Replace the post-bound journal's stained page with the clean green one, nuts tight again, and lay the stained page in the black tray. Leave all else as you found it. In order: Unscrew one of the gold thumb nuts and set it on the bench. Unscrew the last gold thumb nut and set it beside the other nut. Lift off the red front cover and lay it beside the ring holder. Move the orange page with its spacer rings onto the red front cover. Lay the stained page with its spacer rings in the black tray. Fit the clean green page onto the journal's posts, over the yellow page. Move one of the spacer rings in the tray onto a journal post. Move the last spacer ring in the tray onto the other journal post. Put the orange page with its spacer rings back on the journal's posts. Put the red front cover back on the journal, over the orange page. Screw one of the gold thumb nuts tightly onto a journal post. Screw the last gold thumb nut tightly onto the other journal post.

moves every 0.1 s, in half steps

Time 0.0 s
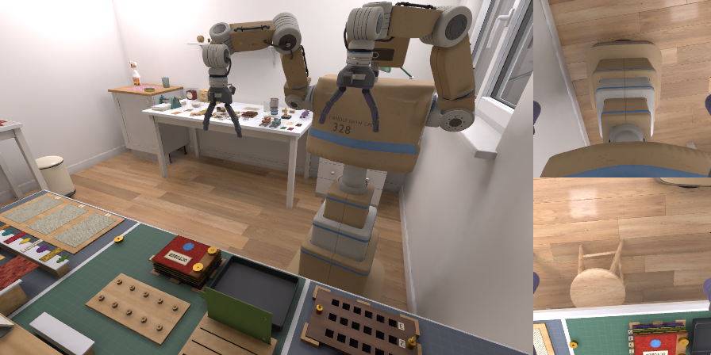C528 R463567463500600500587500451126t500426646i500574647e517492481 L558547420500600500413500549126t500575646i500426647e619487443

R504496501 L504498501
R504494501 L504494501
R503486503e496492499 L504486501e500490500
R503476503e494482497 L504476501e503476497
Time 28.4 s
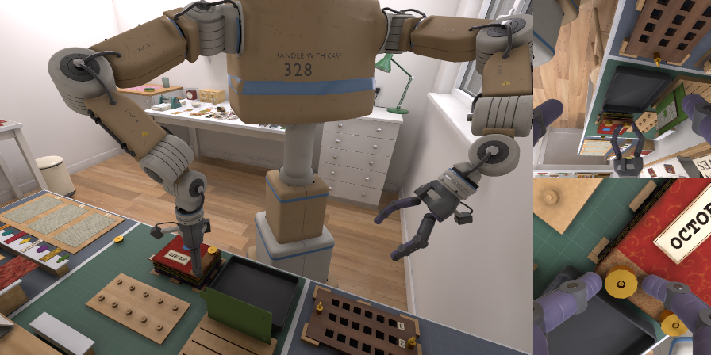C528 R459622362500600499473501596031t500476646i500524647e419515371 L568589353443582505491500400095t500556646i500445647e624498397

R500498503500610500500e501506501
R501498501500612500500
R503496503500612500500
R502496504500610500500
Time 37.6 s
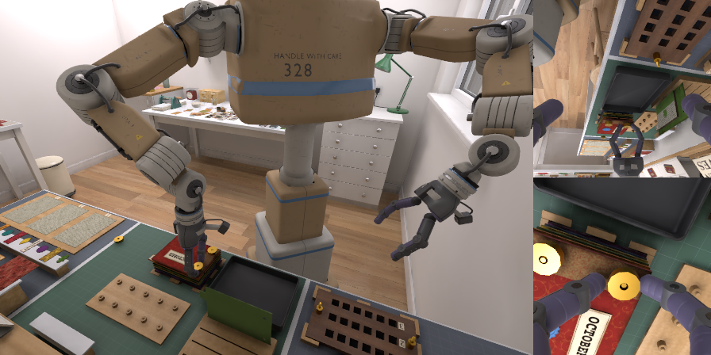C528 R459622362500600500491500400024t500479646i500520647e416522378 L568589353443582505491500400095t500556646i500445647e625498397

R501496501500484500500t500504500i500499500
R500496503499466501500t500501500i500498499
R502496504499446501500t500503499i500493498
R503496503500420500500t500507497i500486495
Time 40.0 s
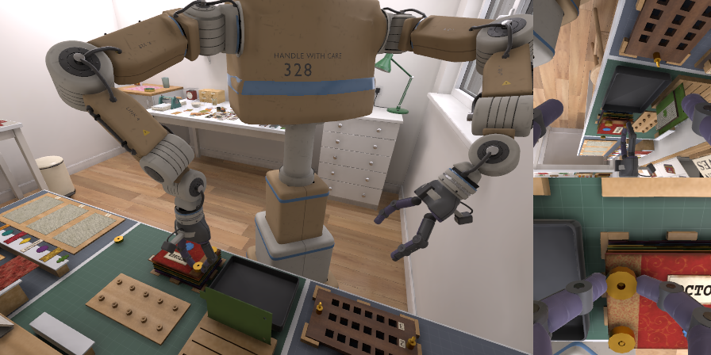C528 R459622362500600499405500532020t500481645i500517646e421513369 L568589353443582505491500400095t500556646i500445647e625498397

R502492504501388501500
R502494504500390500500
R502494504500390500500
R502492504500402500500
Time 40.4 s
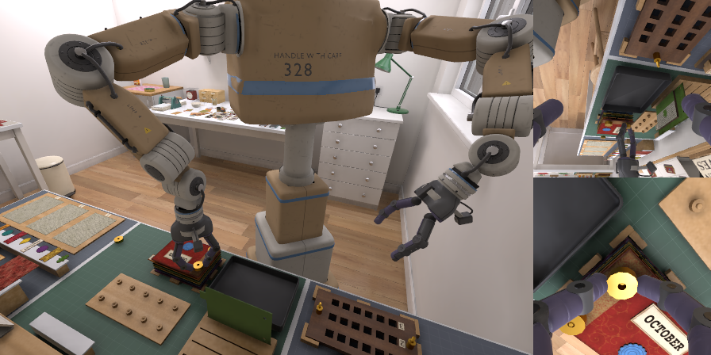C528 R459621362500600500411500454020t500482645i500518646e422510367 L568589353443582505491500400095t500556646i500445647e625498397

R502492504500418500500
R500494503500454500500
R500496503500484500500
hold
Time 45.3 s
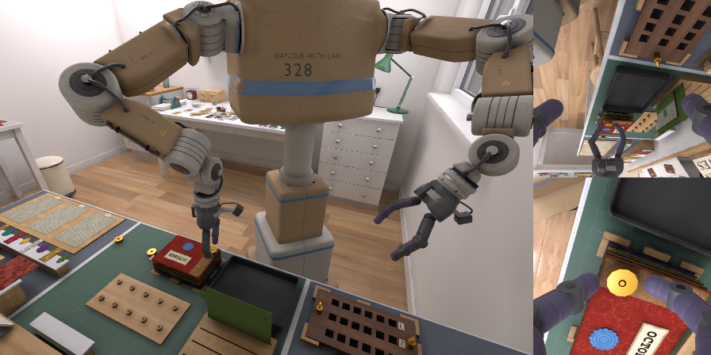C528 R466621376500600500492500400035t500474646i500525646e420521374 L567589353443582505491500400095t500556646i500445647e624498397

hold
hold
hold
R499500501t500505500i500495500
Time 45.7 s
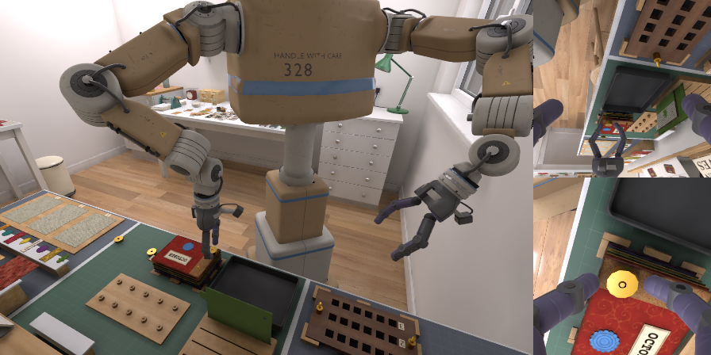C528 R466621376500600500492500400035t500474646i500525646e420522374 L568589353443582505491500400095t500556646i500445647e624498397

R499502501500498500500t500501500i500499500
R500502503500496500500t500505499i500492498
R500500503500494500500t500504500i500496500
R500498503500488500500
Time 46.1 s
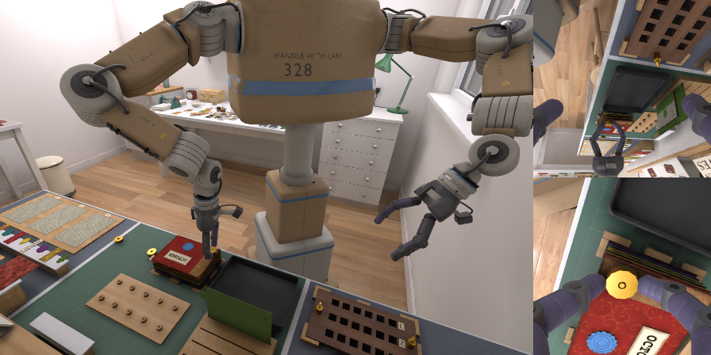C528 R465622376500600500496500400023t500480645i500519646e420522374 L568589353443582505491500400095t500556646i500445647e624498397

R500496503499478501500t500503501i500498501
R501496501499462501500t500503501i500502501
R503498503500444500500t500501499i500497499
R503498503500418500500t500506497i500489496e504492490
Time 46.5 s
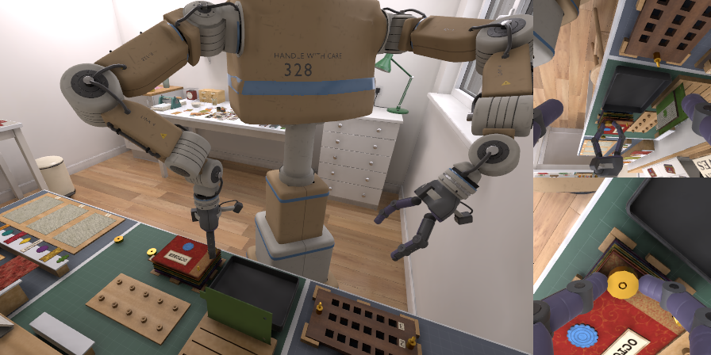C528 R465622376499600500530500405023t500481646i500520646e420522374 L568589353443582505491500400095t500556646i500445647e624498397

R501496501500396500500t500512495i500481493
R500496503500388500500t500513495i500480492
R500496503500388500500t500513495
R500496503500384500500t500513495i500481493e509488487
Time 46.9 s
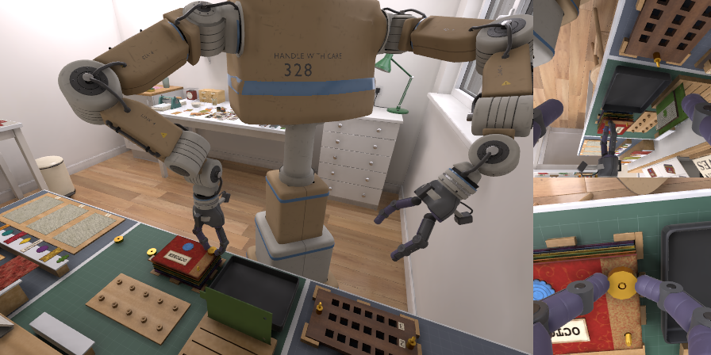C528 R465622376500600499591500458019t500482645i500517646e421520373 L568589353443582505491500400095t500556646i500445647e624498397

R501496501500388500500
R501496501500386500500
R501498501499388501500
R502498504499388501500e511492488
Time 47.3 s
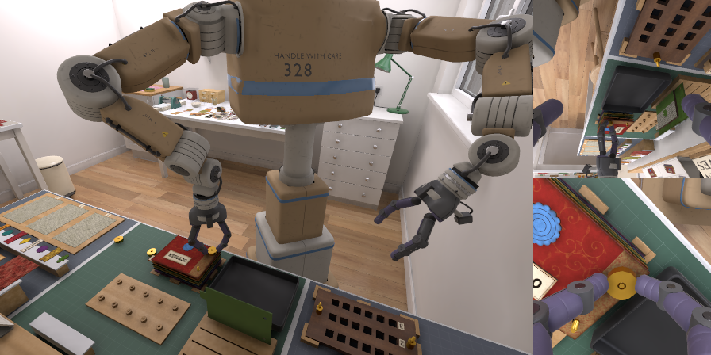C528 R465622376500600499591500541019t500482645i500517646e422518371 L568589353443582505491500400095t500556646i500445647e625498397

R502496504500386500500
R501496501500386500500
R501498501499386501500e512490487
R502498504499386501500
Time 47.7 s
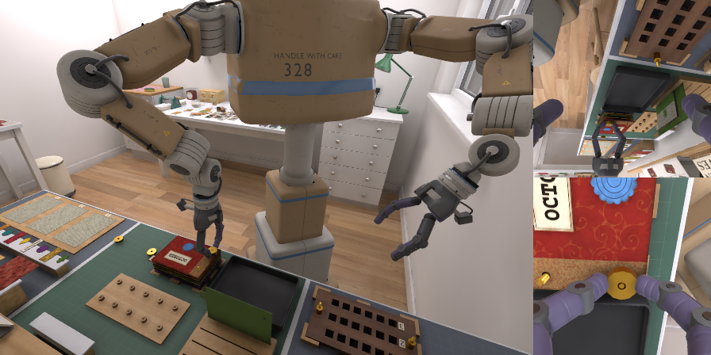C528 R465622376500600499529501596019t500482645i500517646e424516368 L568589353443582505491500400095t500556646i500445647e624498397

R502496504500388500500
R500496503500388500500e501498499
R500498503499388501500
R502498504499388501500e503504500
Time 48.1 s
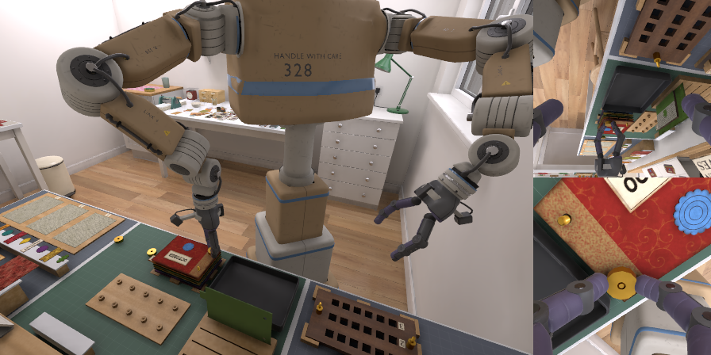C528 R465622376501600499447501585019t500482645i500517646e424515367 L568589353443582505491500400095t500556646i500445647e625498397

R502496504500388500500
R500496503500386500500
R500498503499386501500e504502498
R502498504499386501500
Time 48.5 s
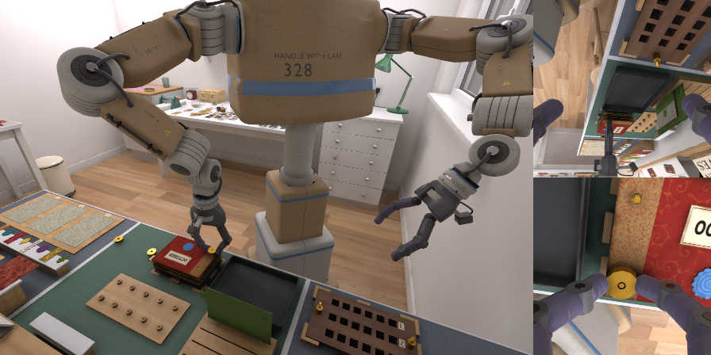C528 R465622376500600500401500517019t500482645i500517646e424515367 L568589353443582505491500400095t500556646i500445647e625498397

R502498504500386500500e503502500
R500498503501386501500
R500498503500390500500
R502498504500402500500
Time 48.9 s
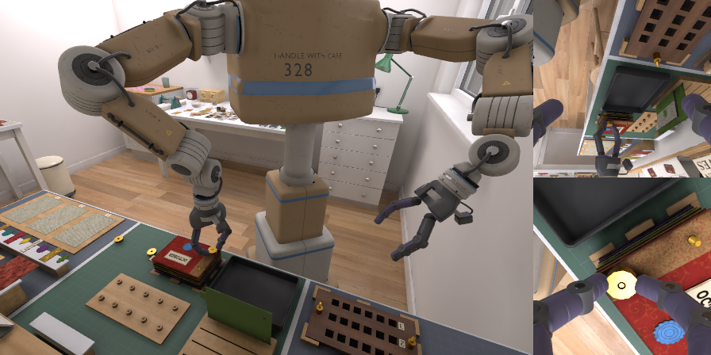C528 R466622376500600500421500439019t500482645i500517646e425514366 L568589353443582505491500400095t500556646i500445647e624498397

R500496503500420500500
R500498503500452500500
hold
hold
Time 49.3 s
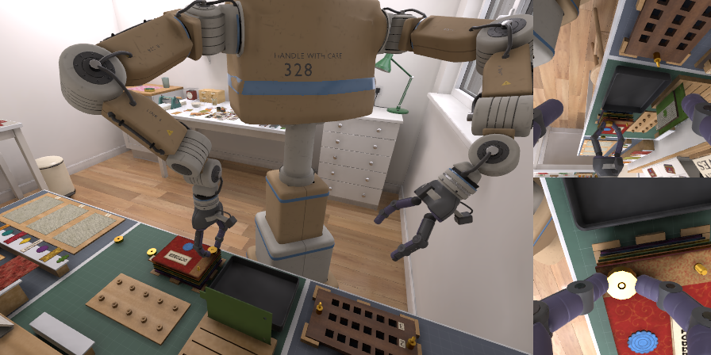C528 R466622376500600500443500418019t500482645i500517646e426513366 L568589353443582505491500400095t500556646i500445647e624498397

hold
R500498503500504500500t500507498i500490497
R500498503500510500500t500501500i500499500
R500498503500528500500t500498500i500502500
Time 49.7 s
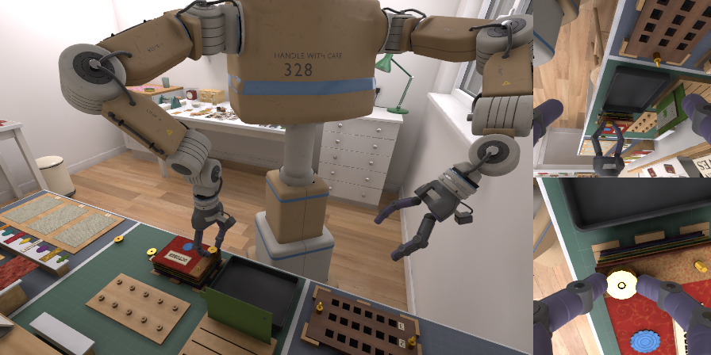C528 R465622376500600500437500422021t500481646i500518646e426513366 L568589353443582505491500400095t500556646i500445647e624498397

R500498503500550500500t500496500i500504500
R500498503500578500500
R502498504500602500500
R501496501499608501500i500502500
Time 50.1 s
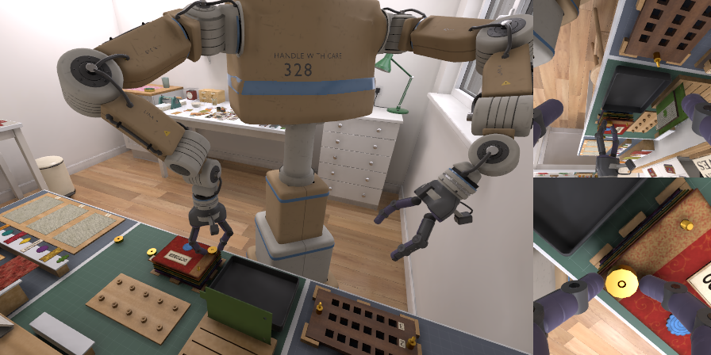C528 R465622377500600501403500474028t500477646i500521646e424515368 L568589353443582505491500400095t500556646i500445647e624498397

R501496501499612501500t500499500i500502500
R501498501500610500500
R501498501499612499500
R502496504499614499500t500499500i500501500
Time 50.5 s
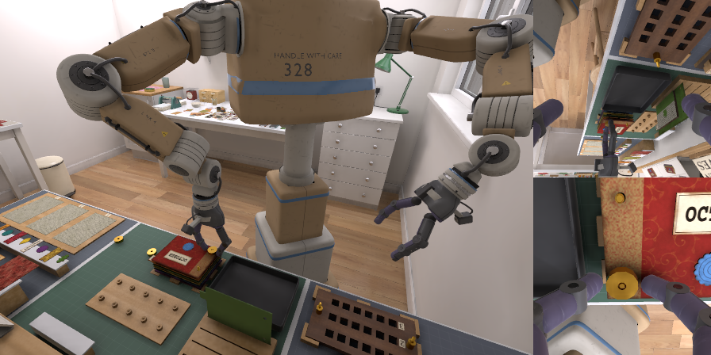C528 R465622376500600500410500544030t500476646i500523646e422518370 L568589353443582505491500400095t500556646i500445647e624498397

R502496504500614500500e497504503
R500498503500610500500
R501498501500612500500
R501498501500610500500
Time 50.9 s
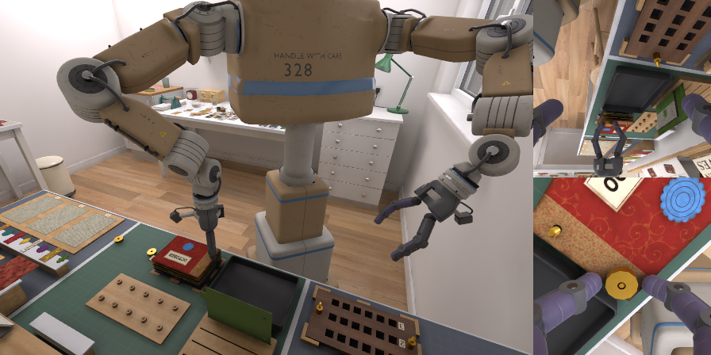C528 R465622376501600500484500599031t500476646i500524646e421519372 L568589353443582505491500400095t500556646i500445647e624498397

R501496501500612500500
R500496503500612500500
R502498504500612500500e500506503
R502498504500612500500
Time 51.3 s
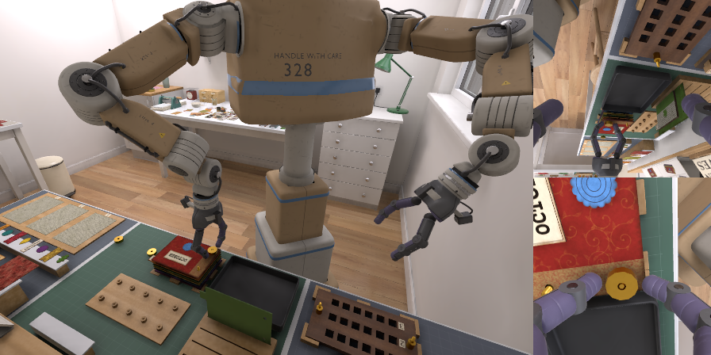C528 R465622376500600499563500577031t500476646i500524646e420521374 L568589353443582505491500400095t500556646i500445647e624498397

R501496501500612500500
R500496503500610500500
R501498501500612500500
R501498501499614499500e500504503
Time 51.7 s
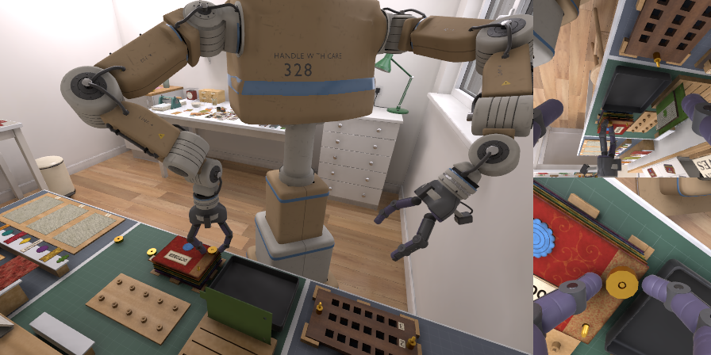C528 R465622376500600499599500515031t500476646i500524646e419523376 L568589353443582505491500400095t500556646i500445647e624498397

R500498503500612500500
R500496503500612500500
R503496503500610500500
R501498501500614500500
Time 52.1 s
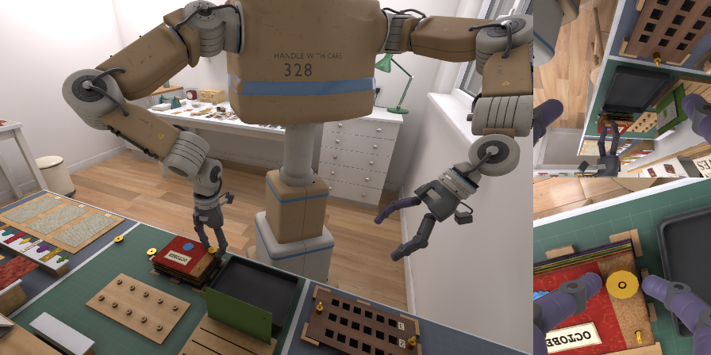C528 R465622376500600500577500436031t500476646i500524646e418524377 L568589353443582505491500400095t500556646i500445647e624498397

R500498503500608500500
R500496503500596500500
R502496504500578500500e501502499
R503498503499546499500
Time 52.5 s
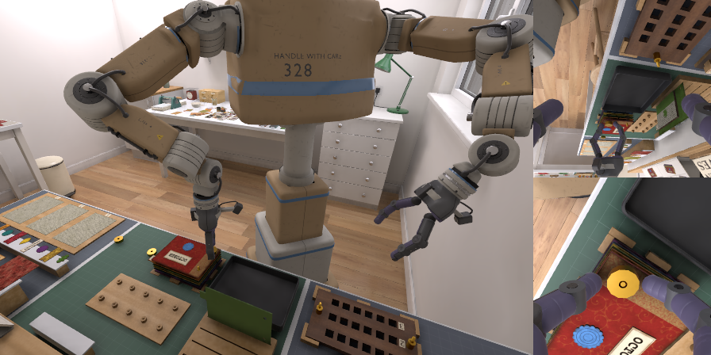C528 R465622376500600500511500401031t500476646i500524646e418526378 L568589353443582505491500400095t500556646i500445647e624498397

R501498501
hold
hold
Rt500504500i500495500
R503496503499496501500
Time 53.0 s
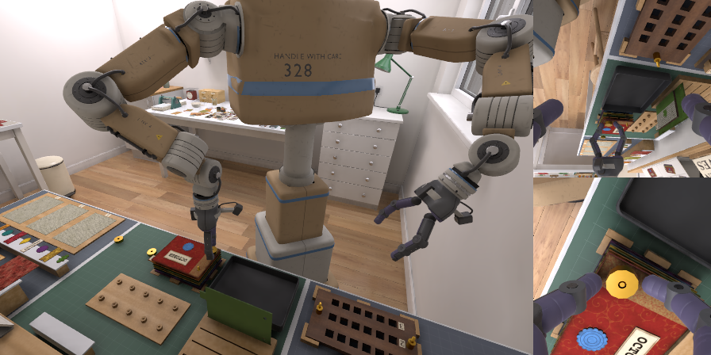C528 R465622376500600500508500400031t500476646i500524646e418525379 L568589353443582505491500400095t500556646i500445647e625498397

R503496503499490501500t500504500
R500498503500484500500t500504500i500495500
R500498503500468500500t500504500
R500498503501446501500t500501500i500497499
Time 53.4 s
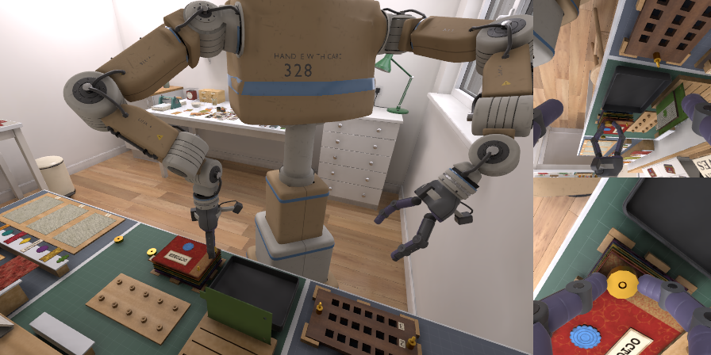C528 R465622376500600499518500402022t500481646i500519647e418525378 L568589353443582505491500400095t500556646i500445647e625498397

R501496501501420501500t500504498i500491496
R501496501500402500500t500508497i500485494
R502496504500390500500t500510496i500484494e504490490
R500496503499388501500t500511496
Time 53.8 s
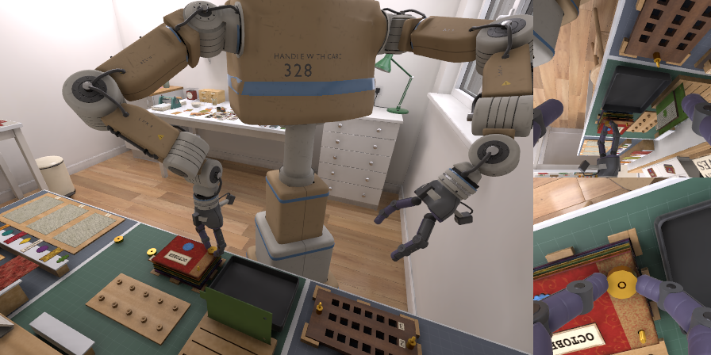C528 R465622376500600500573500432020t500481646i500518646e419524377 L568589353443582505491500400095t500556646i500445647e625498397

R500496503500390500500
R500496503500388500500
R500496503500390500500e505488488
R500496503499388501500
